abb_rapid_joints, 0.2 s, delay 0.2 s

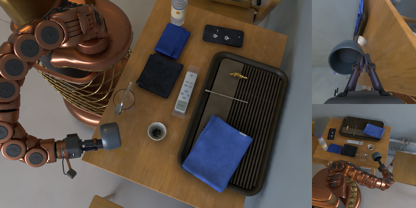R joints 57 15 30 17 21 33 -53, 325 -418 58, 83 51 -22, -4 -34 -94, 5. Torso joints 376. Camera 563 -518 999, -12 30 -94, 93 36 -1
MoveAbsJ [57.0,15.4,30.2,17.2,21.4,33.2,-53.2], vmax, fine, tool0;
g_MoveTo 5.3;
Set_torso [375.7];

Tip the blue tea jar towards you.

MoveAbsJ [58.6,13.9,27.6,18.4,18.0,30.6,-50.5], vmax, fine, tool0;
g_MoveTo 0.2;
